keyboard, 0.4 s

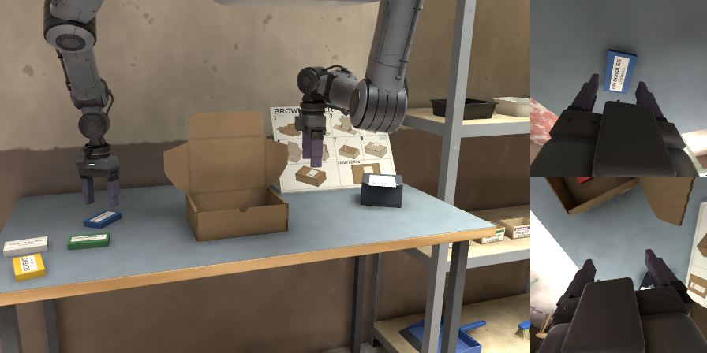R 127 295 1274, 0 100 0, -13 0 99, 91. L -441 406 1240, 0 100 0, 95 0 -32, 68. Base. Camera 467, 0 26 97, 100 0 0

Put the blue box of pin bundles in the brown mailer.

L> a1 f16 w1 e1 z3
